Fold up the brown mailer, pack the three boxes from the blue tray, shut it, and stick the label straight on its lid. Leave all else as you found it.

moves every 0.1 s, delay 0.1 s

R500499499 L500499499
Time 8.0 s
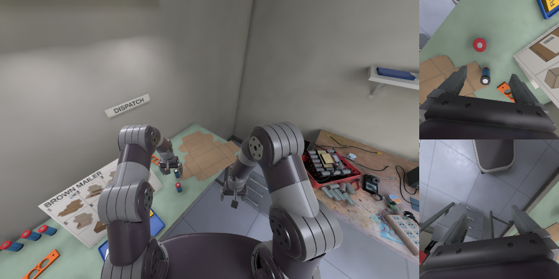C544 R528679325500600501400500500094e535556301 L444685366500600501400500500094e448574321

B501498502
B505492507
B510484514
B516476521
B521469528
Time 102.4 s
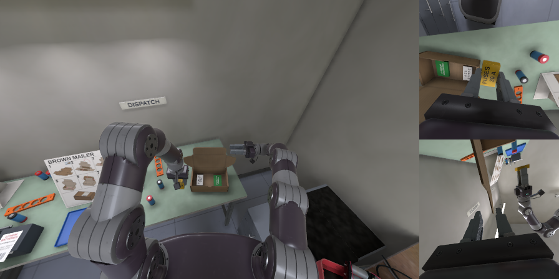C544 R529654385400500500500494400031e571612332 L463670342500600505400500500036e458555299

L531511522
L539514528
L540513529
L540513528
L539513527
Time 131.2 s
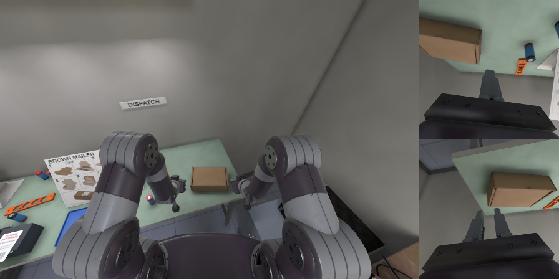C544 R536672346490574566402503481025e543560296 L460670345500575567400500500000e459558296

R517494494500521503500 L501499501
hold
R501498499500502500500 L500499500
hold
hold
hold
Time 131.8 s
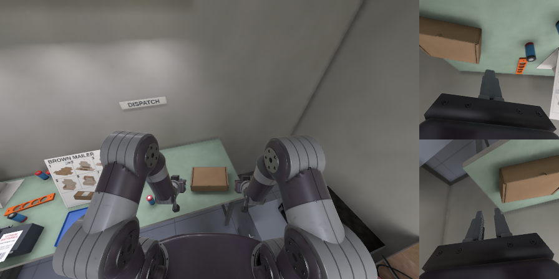C544 R541670344500574567400500500025e542559294 L461670345500574567400500500000e459558296

B499502501
B494508506
B487518515
B479529524
B472539531
B467546536
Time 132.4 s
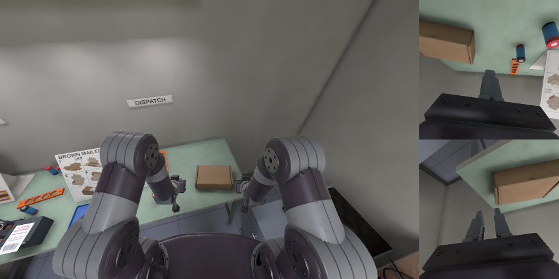C544 R540670344500574567400500500025e537559291 L459670344500574567400499500000e454558292

B463550541
R500500500 B460553544
B460553544
B463551541
B466547538
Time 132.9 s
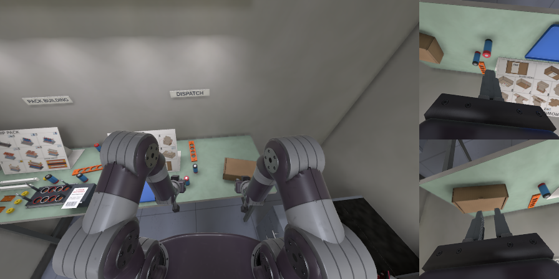C544 R541670344500574567400500500025e539559293 L461670345500574567400500500000e456558294

B471540532
B477531525
B484521518
B493510509
hold
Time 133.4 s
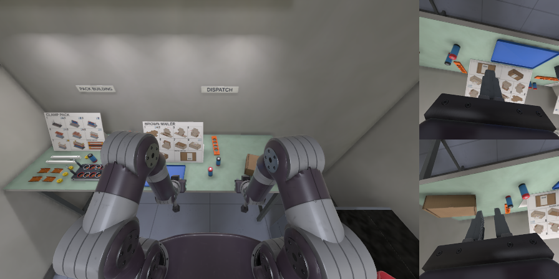C544 R542670345501574567400501500025e544559295 L462670345500574567400500500000e461558297

hold
hold
hold
hold
hold
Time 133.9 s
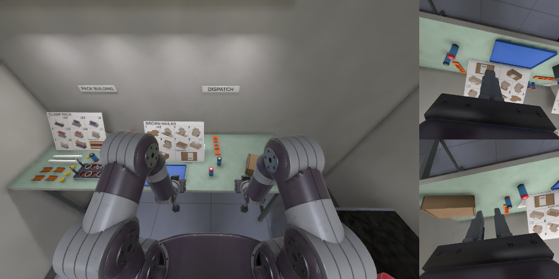C544 R541670344500574567400500500025e542559294 L460670345500574567400500500000e459558296

hold
hold
L487493518506503505510
L472486536512505509507
L462483543515507512500
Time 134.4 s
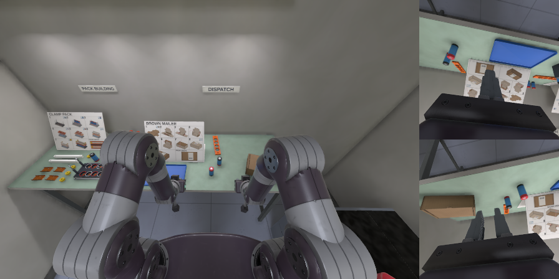C544 R540670345500574567400500500025e542559294 L457668350499571571400495503010e455560298

L460483541515507513500
L459483539515507514504
L457482535514507515505
L453483530513507516500
L449484524513507518503
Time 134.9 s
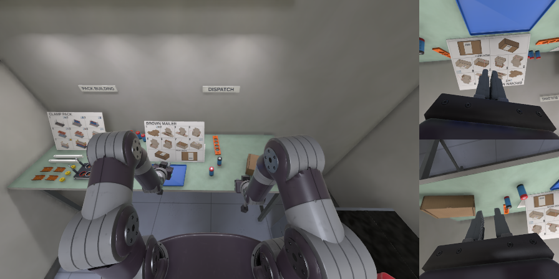C544 R541670345500574567400500500025e542559294 L436660370494550586405470511008e441565302

L447486518512507519500
L446488513510508520503
L446491507509508520500
L444493502508508521500
L444496497507507521500
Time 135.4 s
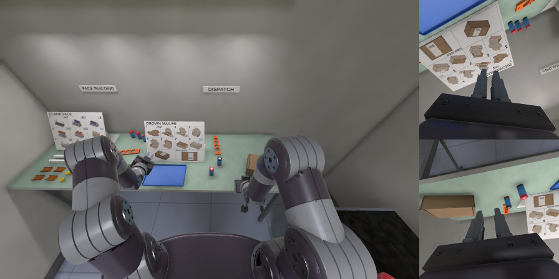C544 R541670344500574567400500500025e542559294 L408655377494532595423438516014e423572301

L446499492505507521505
L448503484503507521500
L450507478501507520500
L453510473500506519500
L455511471499506519504
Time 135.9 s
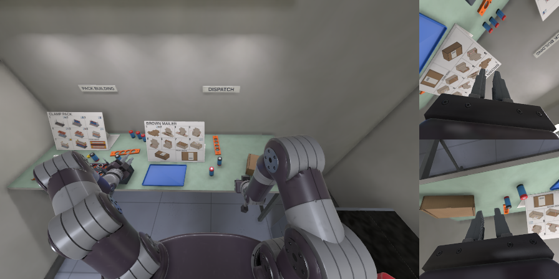C544 R541670344500574567400500500025e543559294 L381656370496525597454414520019e405581293

L458513469498506518500
L459515466497506517500
L463516463496505516500
L466518460496505515503
L468518459495505515500
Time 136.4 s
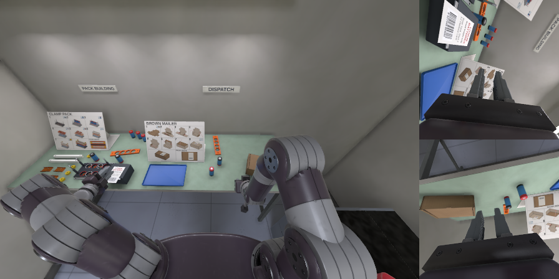C544 R541670345500574567400500500025e543559294 L360665353499529596485405529026e392590281

L470518461495505514500
L482511474497503509500
L494504490
hold
hold
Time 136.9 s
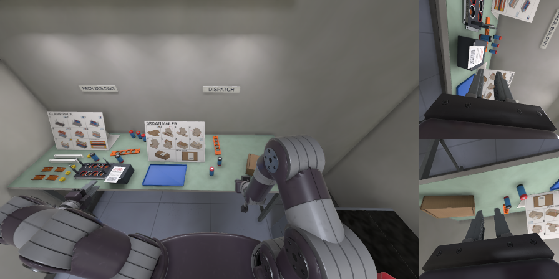C544 R541670345500574567400500500025e543559294 L350671340500534594502406534026e387594275

hold
hold
L501498500
L502498500
hold
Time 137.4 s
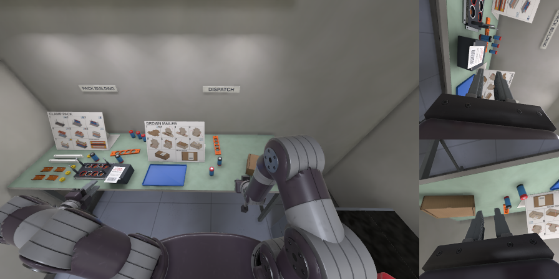C544 R541670345500574567400500500025e543559294 L350671340499534594502406534026e387594275

L502499500
hold
hold
L501515505504506498500
L502531510508512497500
L502541512511515496500
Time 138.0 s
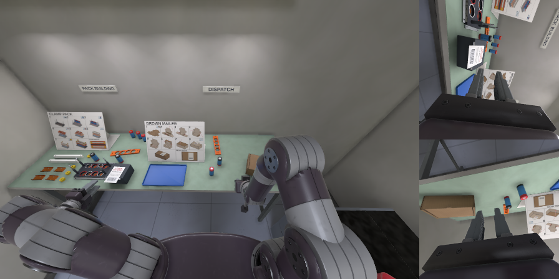C544 R541670345500574567400500500025e542559294 L350675342505531595502405531026e383604276

L502539511511514496500
L503532513509511496500
L502523517507508498500
L501512520504504499500
L499506521
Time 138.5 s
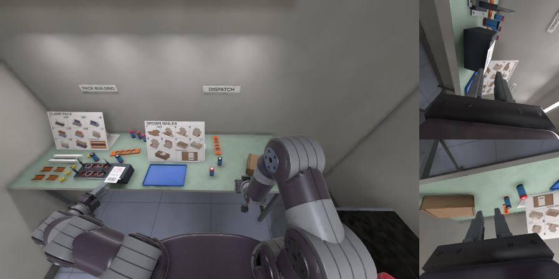C544 R541670345500574567400500500025e543559294 L351692349527515595501401516026e383636279

L497502522501499500500
L497501520
L498500512
L499499504
hold
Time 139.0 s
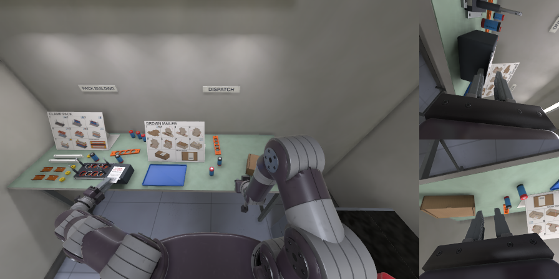C544 R541670345500574567400500500025e543559294 L349693358527514595501401515026e385643283

L501498499501500500474
hold
hold
hold
hold
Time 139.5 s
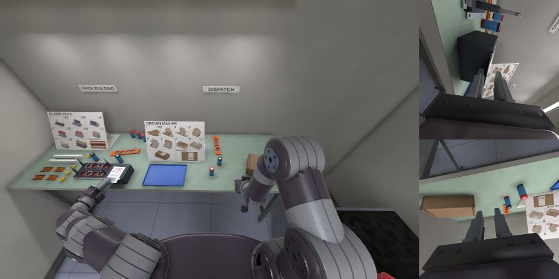C544 R541670345500574567400500500025e543559294 L349693358527513595501401514000e385644283

hold
hold
hold
L501496499
L501487500
L501476500
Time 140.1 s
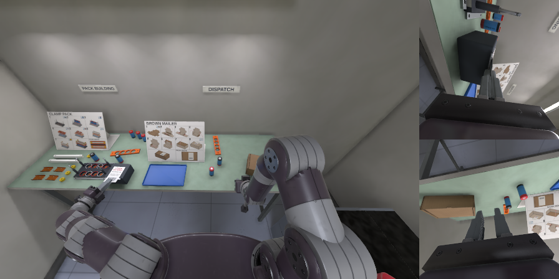C544 R541670345500574567400500500025e543559294 L349692358527513595501401514000e384641283

L502468498
L502465495500500500500
L501461490
L501458486500499500500
L504466485500494500500
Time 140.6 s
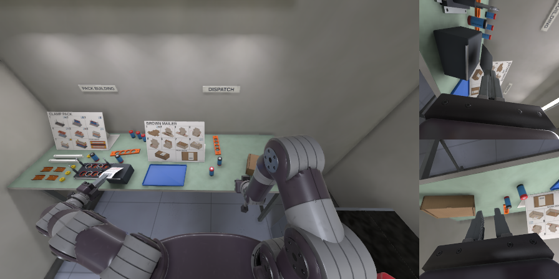C544 R541670345500574567400500500025e543559294 L349676356526514596501401514000e382619282

L510479487499488499500
L514487487499484499500
L515490487499482499500
L516492486499481499500
L516494486499481499500
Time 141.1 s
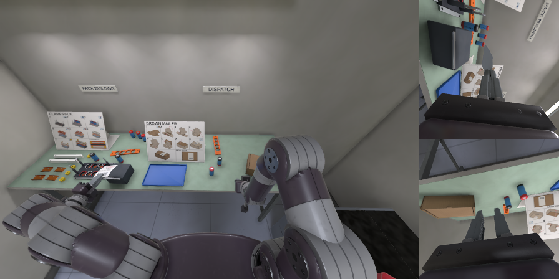C544 R541670345500574567400500500025e543559294 L354667350501515599496401515000e389598279

L519494486498481499500
L524493487498481499500
L532493490498482499500
L539494495499485499500
L546495503499490499500
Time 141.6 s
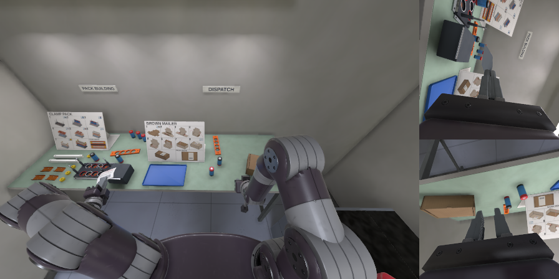C544 R541670345500574567400500500025e543559294 L366664343468518593488402515000e402586283

Re500500499 L551496510499495499500e529489526
L555497514499500500500e530492527
Re500500499 L556497514499503500500e530494525
L556498515499506500500
L556498515499508500500
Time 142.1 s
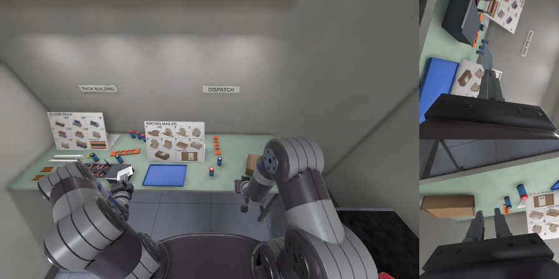C544 R541671345500574567400500500025e542560294 L393663349464521591487402517000e417583295

L556498515500509500500
L557498514500510500500
L558498510500511500500
L559499505499512500500
L559499500499513500500
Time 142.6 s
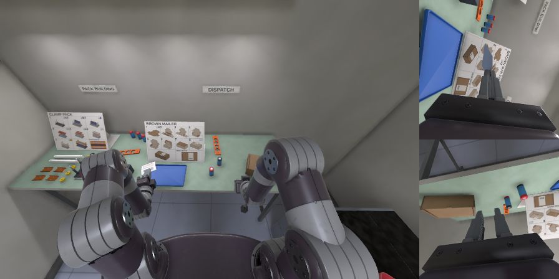C544 R541671345500574567400500500025e542560293 L422663356479522595490403520000e435582304

L560499498500514500500
L560499498500514500500
L560500497500514500500
L560500497500514500500
L560499497500515500500
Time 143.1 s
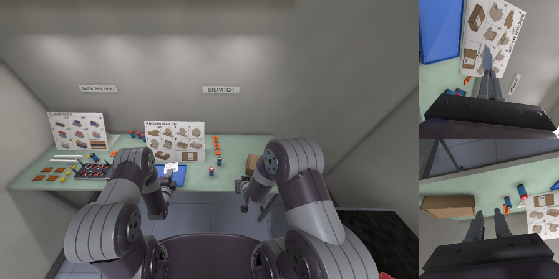C544 R541671345500574567400500500025e542560293 L453663356501523597495403523000e454582306

L560499497500515500500
L556499497500514500500
L536500498
L515500499499504499500
hold
